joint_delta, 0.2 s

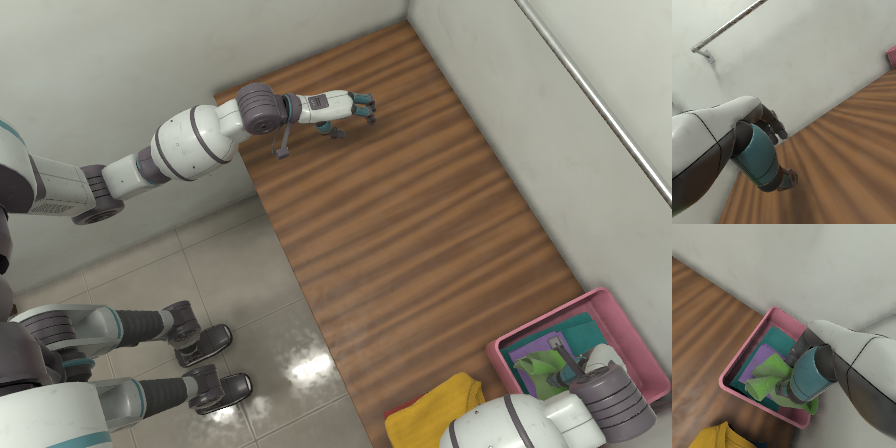R joints 52 30 -9 78 31 -90 2, 797 -426 194, -23 0 -97, 97 0 -23, 7, tips 19 39 154, 25 66 153, 5 66 153. L joints 15 17 -1 114 18 -47 1, 692 256 143, 48 -7 -87, -87 11 -48, 60, tips 21 -18 153, 30 -98 155, 6 -98 154. Torso joints 534. Base. Camera 396 -269 1148, 14 30 -94, 90 -43 0

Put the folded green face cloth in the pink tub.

R499501498496503489500494t506536486i503482492m501491496 L500500500500500500500501t500500500i500500500m500500500 B500500500
